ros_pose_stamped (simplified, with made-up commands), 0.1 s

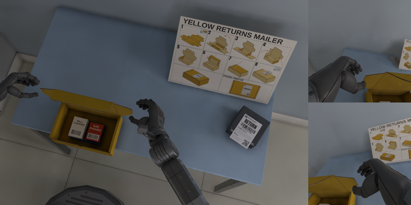R 513 -193 965, 19 75 -64, 97 -25 -1, 41, tips 15 18 124, 21 76 126, 4 74 125, -12 76 122, -27 77 109. L 509 181 967, 21 -72 -66, -96 -27 -1, 31, tips 15 -25 125, 21 -71 125, 4 -70 125, -12 -70 122, -28 -71 109. Base. Camera 189 -330 2082, 31 7 -95, 24 -97 1
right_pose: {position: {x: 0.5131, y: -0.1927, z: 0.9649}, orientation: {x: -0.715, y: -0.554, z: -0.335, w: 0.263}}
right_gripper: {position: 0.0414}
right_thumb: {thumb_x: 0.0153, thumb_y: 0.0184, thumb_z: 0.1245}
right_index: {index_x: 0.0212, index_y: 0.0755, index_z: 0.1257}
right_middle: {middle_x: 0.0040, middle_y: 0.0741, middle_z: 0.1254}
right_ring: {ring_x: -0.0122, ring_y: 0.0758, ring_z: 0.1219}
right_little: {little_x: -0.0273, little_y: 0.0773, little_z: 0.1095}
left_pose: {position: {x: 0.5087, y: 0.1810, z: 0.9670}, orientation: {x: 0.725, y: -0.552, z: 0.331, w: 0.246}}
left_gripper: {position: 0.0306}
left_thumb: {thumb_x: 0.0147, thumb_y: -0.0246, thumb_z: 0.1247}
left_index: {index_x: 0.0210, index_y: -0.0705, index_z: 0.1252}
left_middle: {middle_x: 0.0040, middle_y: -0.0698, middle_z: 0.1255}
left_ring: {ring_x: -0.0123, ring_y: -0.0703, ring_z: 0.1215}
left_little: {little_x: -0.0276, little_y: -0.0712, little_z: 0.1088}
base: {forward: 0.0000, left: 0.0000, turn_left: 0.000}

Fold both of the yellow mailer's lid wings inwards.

right_pose: {position: {x: 0.5120, y: -0.1692, z: 0.9647}, orientation: {x: -0.715, y: -0.554, z: -0.335, w: 0.264}}
right_gripper: {position: 0.0302}
right_thumb: {thumb_x: 0.0153, thumb_y: 0.0246, thumb_z: 0.1245}
right_index: {index_x: 0.0213, index_y: 0.0700, index_z: 0.1257}
right_middle: {middle_x: 0.0039, middle_y: 0.0691, middle_z: 0.1254}
right_ring: {ring_x: -0.0122, ring_y: 0.0703, ring_z: 0.1219}
right_little: {little_x: -0.0273, little_y: 0.0733, little_z: 0.1095}
left_pose: {position: {x: 0.5090, y: 0.1573, z: 0.9671}, orientation: {x: 0.725, y: -0.552, z: 0.332, w: 0.245}}
left_gripper: {position: 0.0236}
left_thumb: {thumb_x: 0.0152, thumb_y: -0.0284, thumb_z: 0.1237}
left_index: {index_x: 0.0211, index_y: -0.0682, index_z: 0.1248}
left_middle: {middle_x: 0.0041, middle_y: -0.0680, middle_z: 0.1250}
left_ring: {ring_x: -0.0124, ring_y: -0.0688, ring_z: 0.1215}
left_little: {little_x: -0.0279, little_y: -0.0704, little_z: 0.1088}
